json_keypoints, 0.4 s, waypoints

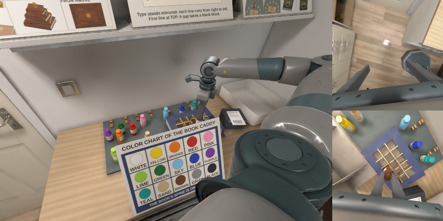R 379 -577 169, 0 0 -100, 35 -94 0, 23. L 435 545 333, 0 0 -100, 0 -100 0, 128. Base. Head -45 42. Camera 112 -59 696, 52 -53 -67, -71 -71 0
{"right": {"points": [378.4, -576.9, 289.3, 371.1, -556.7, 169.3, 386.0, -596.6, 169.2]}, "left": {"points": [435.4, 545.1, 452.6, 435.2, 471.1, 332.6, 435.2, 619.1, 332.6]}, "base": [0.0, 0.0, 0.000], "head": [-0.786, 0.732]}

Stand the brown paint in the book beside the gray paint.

{"right": {"points": [378.9, -575.5, 253.4, 375.4, -565.8, 133.4, 382.2, -584.6, 133.4]}, "left": {"points": [435.7, 545.2, 452.3, 435.5, 471.2, 332.4, 435.5, 619.2, 332.3]}, "base": [0.1, 0.1, 0.001], "head": [-0.785, 0.732]}
